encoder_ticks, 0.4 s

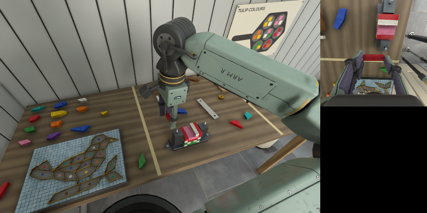R joints 95 105 -62 127 -60 101 -52, 519 -144 127, 0 1 -100, -100 -3 0, 49. Torso joints 614. Base. Camera 234 -25 486, 67 -21 -71, -30 -95 0
3124,3246,1343,3495,1362,3200,1453,49,614,0,0,2048

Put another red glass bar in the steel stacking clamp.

3254,3258,1328,3478,1355,3195,1319,43,615,0,0,2048
